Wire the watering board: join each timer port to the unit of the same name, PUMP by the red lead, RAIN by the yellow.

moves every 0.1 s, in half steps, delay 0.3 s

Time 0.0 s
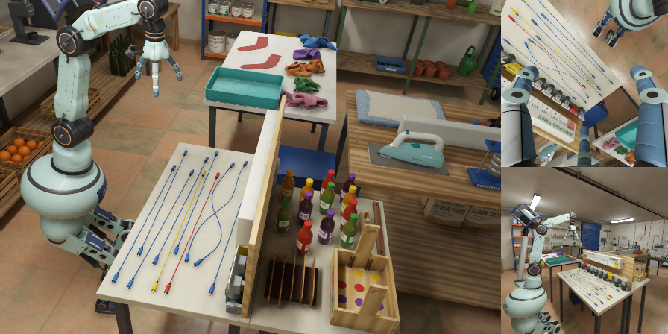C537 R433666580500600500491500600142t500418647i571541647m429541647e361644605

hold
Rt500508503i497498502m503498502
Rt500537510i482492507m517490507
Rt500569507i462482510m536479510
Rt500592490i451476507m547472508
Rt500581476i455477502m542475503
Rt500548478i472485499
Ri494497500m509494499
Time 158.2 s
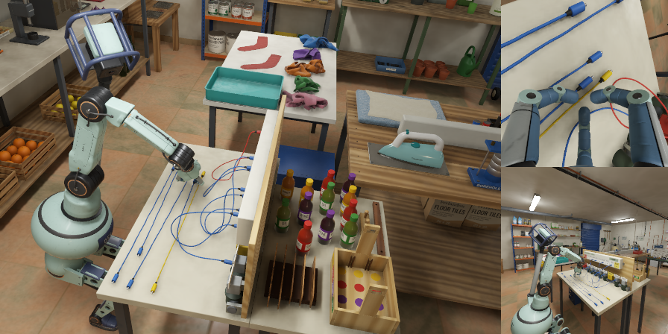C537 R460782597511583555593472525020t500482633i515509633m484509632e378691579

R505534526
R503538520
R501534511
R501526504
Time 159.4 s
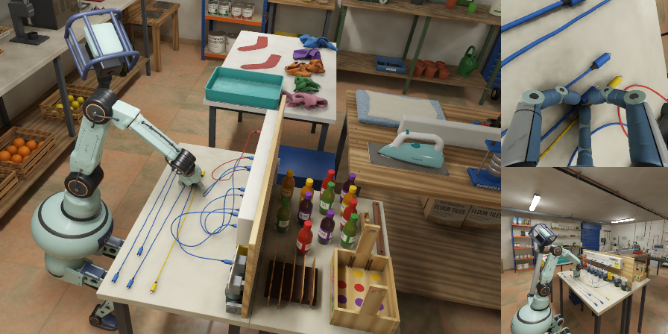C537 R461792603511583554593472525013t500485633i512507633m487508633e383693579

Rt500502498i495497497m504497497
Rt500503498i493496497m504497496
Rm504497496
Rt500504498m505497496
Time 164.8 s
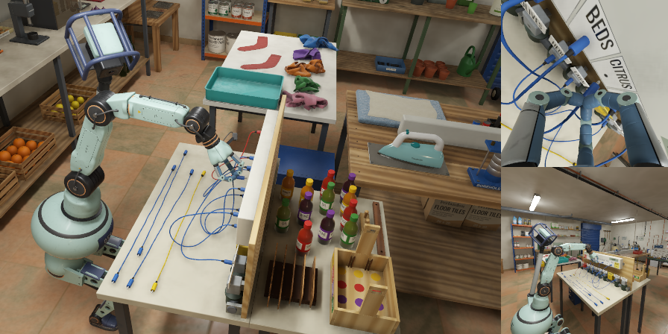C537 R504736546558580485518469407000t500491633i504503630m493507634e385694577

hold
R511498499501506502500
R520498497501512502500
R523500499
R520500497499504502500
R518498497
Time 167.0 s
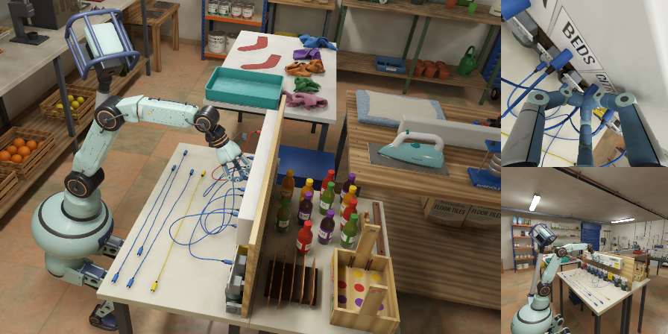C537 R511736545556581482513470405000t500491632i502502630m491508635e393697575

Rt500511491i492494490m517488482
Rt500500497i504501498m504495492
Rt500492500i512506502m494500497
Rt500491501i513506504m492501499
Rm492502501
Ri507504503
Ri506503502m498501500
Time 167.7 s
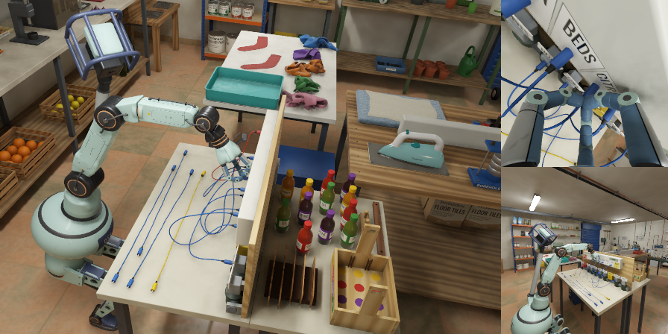C537 R511736545556581482513470405003t500489631i506503628m492507632e393697575

Ri505503501
R500494500
R500484500i505503501
R496476501
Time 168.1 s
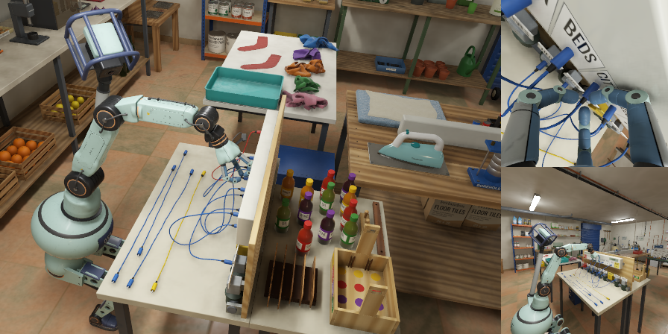C537 R511736545556581482513470405019t500482633i514508632m484509633e392697576

R489470501
R469478499502504501500
R445490496502508501500i499499500
R420504482503518503500i497498500
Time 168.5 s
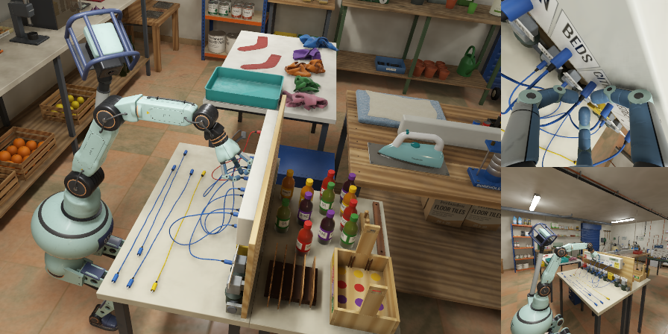C537 R510733545556581482513470405021t500482633i517510632m484509632e392697576

R405516468505528506500
R400528456505536506500
R407534449505542506500
R413538443505544506500
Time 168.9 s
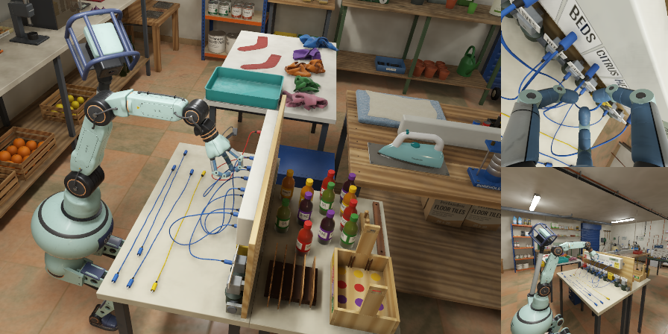C537 R502730544555581480509471405023t500482633i518511633m484509632e382693578

R415542435503546505500
R420546431501550502500
R426548426501552502500
R432548421501552502500
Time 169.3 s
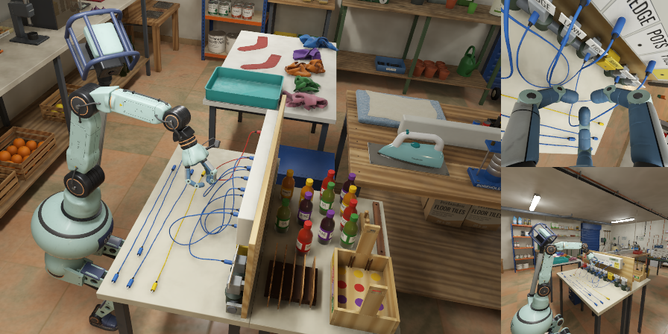C537 R480737534545584469482475405021t500482633i516509633m484509632e370689582

R439548417499550502500
R446552413498550501500
R452554409496552501500
R459556406495548503500
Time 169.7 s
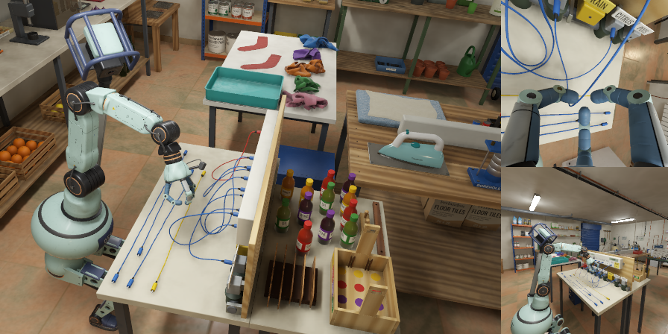C537 R463747518531585457450476417021t500482633i516509633m484509632e367689584

R465558406495546503500
R477562403496544501500
R486566406496538501500
R494566423495530503500
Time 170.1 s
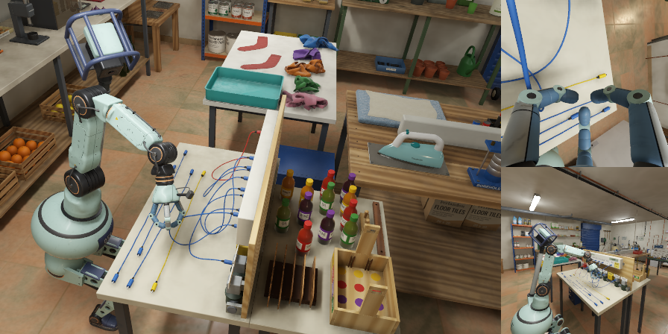C537 R451758499512585448423475441021t500482633i516509633m484509632e375690580

R497562439497524503500
R501550461498514501500
R502536480498506501500
R500518494
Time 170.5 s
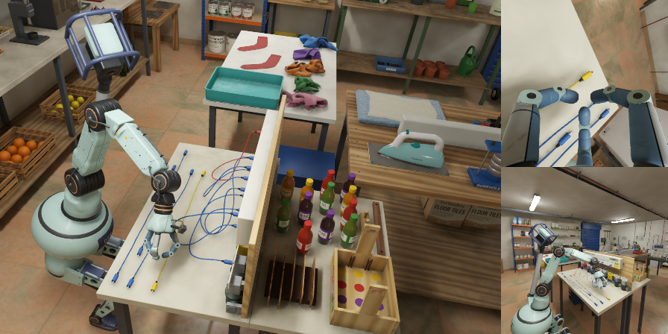C537 R445774477493583445408473470021t500482633i516509633m484509632e388696567

R501506498500500500500
hold
hold
R497512491500498500500
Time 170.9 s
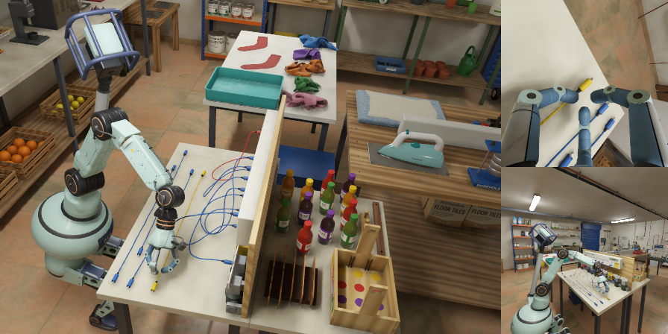C537 R445782472489583445407472477021t500482633i516509633m484509632e393700562

R494526479500496500500
R494536477500496500500
R496538484500496500500
R498532493
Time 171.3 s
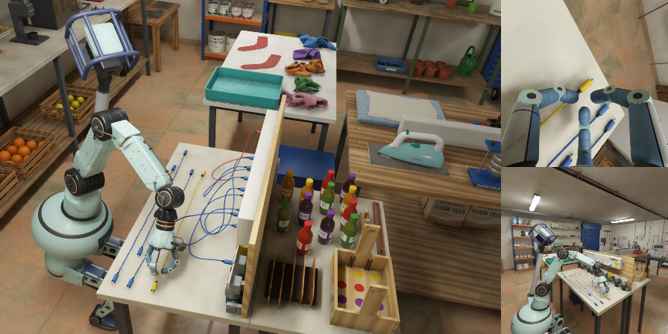C537 R445783471489583445407472476021t500482633i516509633m484509632e394700561

R499526498500498500500
R500514500
hold
hold
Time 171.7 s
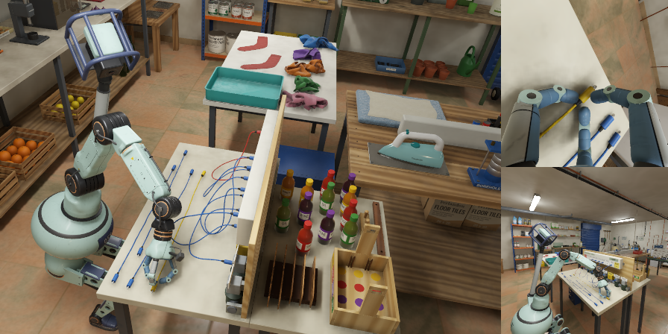C537 R444790467490583445408472474021t500482633i516509633m484509632e395702558

Rt500504500i495497499m504498500
hold
hold
Rt500504500i501500500m504497500
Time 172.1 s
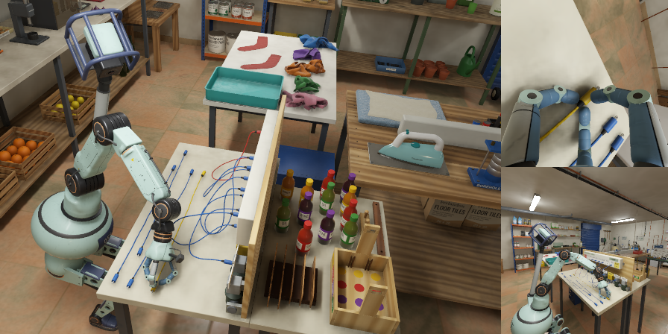C537 R444792467491583445408472473020t500483632i516509633m484509632e396702558

Ri501500500m504497500
R500504500t500504501m500499500
Rt500499500i499500500m501499499
Rt500502498i494497497m504497496
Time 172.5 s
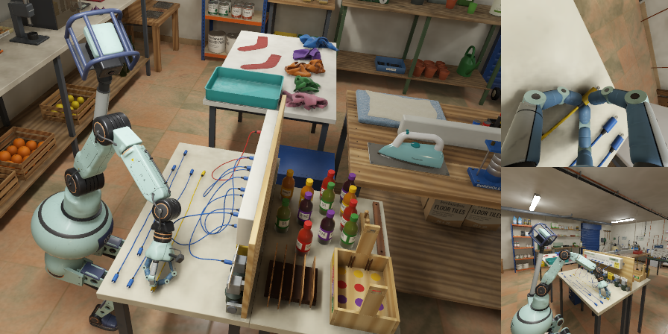C537 R444792467491583445408472473012t500488632i513508632m488507633e396702558

hold
Ri495497498m505497497
R500498500i498499500
R501488498i500500502
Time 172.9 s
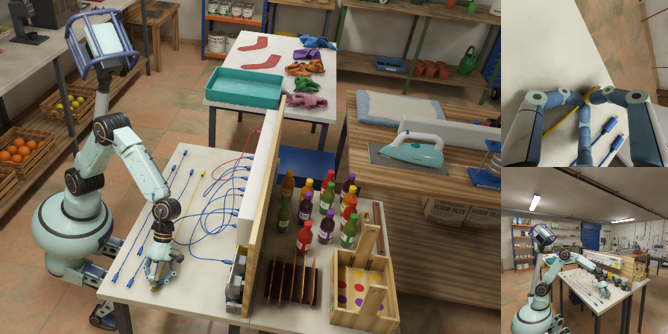C537 R444792468491583445408472473010t500488632i513508631m489507633e396702558

R501476498i500500501
R500466500t500504498i499499500m504497497
R500460500i497498499m504496497
R500456500t500505497i496498498m505495496
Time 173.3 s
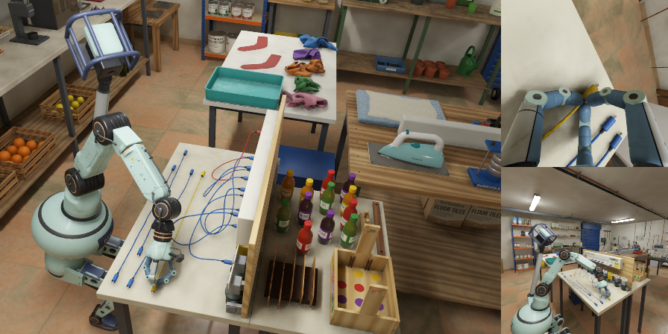C537 R444790467491583445408472473007t500489632i511506631m491506632e395702558

R500464500t500505497i496497498m506494496
R500482500t500506497i494497497m508495495
R500496500t500507496i494497496m509494493
Rt500507496i495498497m509494493
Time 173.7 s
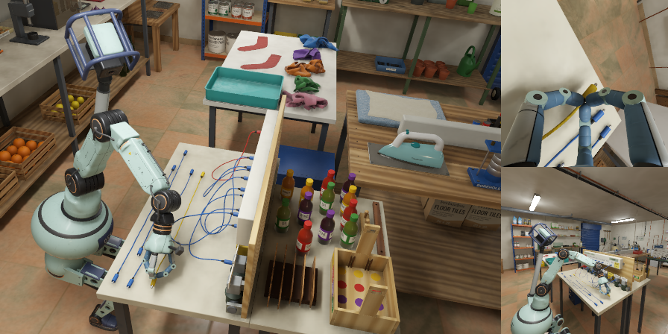C537 R444783467491583445408472473006t500489632i510505631m491506632e393700560

Rt500508495i495497497m510492492
R501484504
R502458513t500509494i494496496m511491490
R505432531501488496500i493496495m512491490
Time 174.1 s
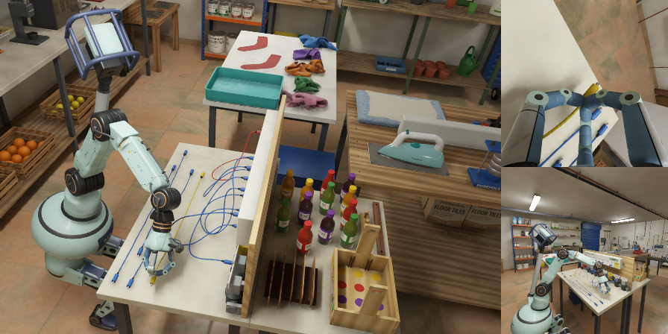C537 R444780467491583445408472473002t500491632i506504628m492507632e393700561

R509418553500468492500t500510493m513490489
R511416568501454490500i492495494m514490488
R515430575503446490500t500511492i491495493
R517446576502442492500t500512492m515489487
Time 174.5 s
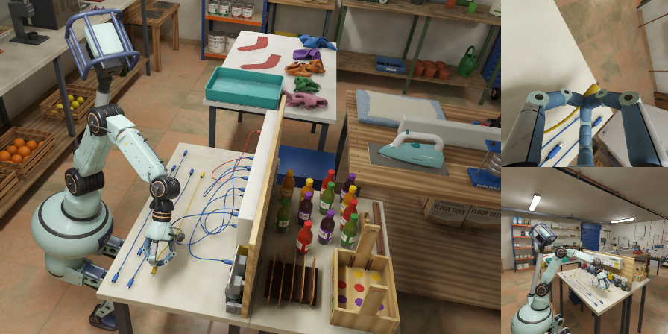C537 R445770472496583445409474467001t500491632i505503629m492507633e390698564

R520458575500440494500t500512491i490494492m516489486
R523468576500440494500t500513491i489494492m516488485
R527478577499440496500t500513490i488493491m517487484
R532488574499440496500t500514490i488493490m518487483
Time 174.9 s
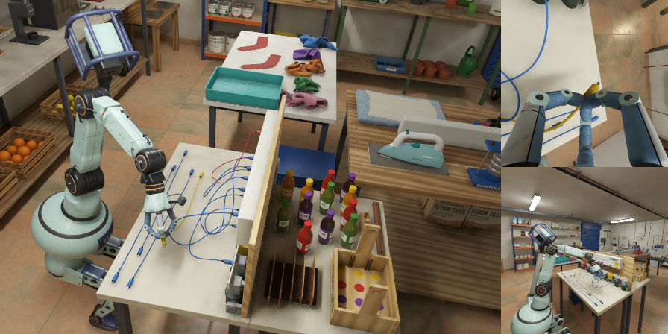C537 R449755489523583449429479433001t500491632i505503629m493507633e375690579

R537496572499440496500t500515489i487492489m518487482
R544508569501440496500t500515488i486492488m519486481
R552522565503440497500
R566540553506442495500t500516487i485491487m520485479
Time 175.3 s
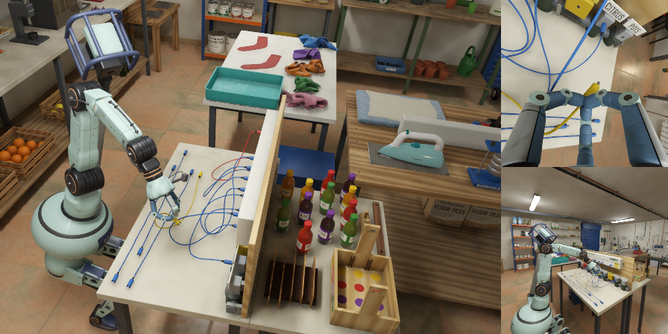C537 R456751506546581463465479409000t500492633i505503629m493507633e366689588

R580556532507448496500
R587568501506462500500t500517486i484490485m521485478
R587572465504482499500
R578564440
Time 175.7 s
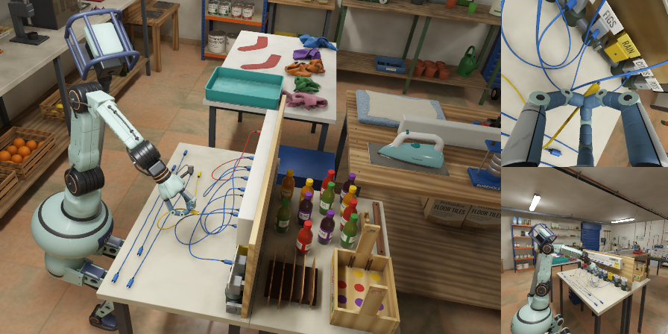C537 R469757519559580488506481402000t500492633i505503629m493507634e368689586

R571554423
R559538428
R546522449
R531508474
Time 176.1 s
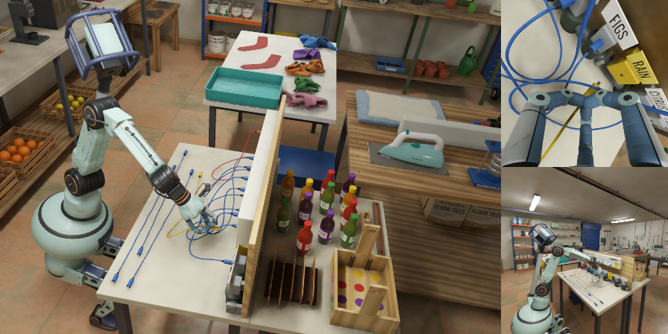C537 R486770511560580497518483403000t500492633i505503629m493507634e385695570

R514504489t500516488i486491488m520486480
Rt500513491i489493492m516488485
R500502500
Rt500513490i489493491
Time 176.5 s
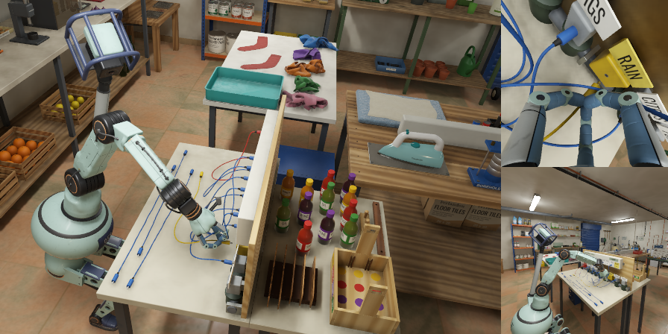C537 R495774502560580497518483403000t500492633i505503629m493507634e395702560

Rm517487484
hold
hold
hold
